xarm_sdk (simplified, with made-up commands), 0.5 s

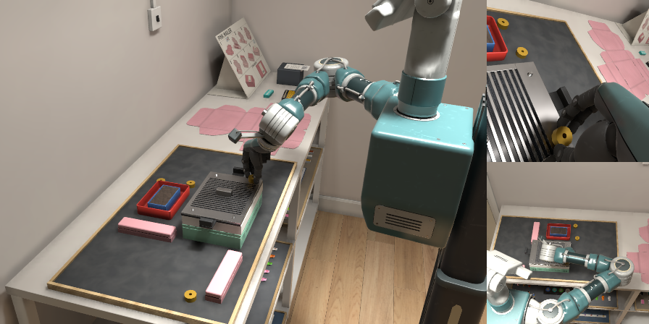R 430 -150 113, 1 0 -100, 70 -71 0, 19, tips 14 29 124, 24 63 126, 6 63 125, -10 43 56, -22 42 51. Base. Camera 20 855 743, 35 -81 -48, -91 -41 2
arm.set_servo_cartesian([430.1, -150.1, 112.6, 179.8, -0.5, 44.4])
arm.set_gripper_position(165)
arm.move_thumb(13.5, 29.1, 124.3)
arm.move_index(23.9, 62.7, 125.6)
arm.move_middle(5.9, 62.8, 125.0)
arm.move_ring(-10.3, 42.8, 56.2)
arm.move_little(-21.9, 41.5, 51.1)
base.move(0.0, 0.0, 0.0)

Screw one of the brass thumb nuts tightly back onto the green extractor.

arm.set_servo_cartesian([431.3, -150.4, 117.9, 180.1, -0.3, 97.2])
arm.set_gripper_position(282)
arm.move_thumb(13.8, 21.2, 124.5)
arm.move_index(23.9, 71.9, 125.7)
arm.move_middle(5.9, 71.8, 125.4)
arm.move_ring(-10.3, 41.9, 58.2)
arm.move_little(-21.1, 40.7, 51.9)
base.move(0.1, 0.1, 0.0)
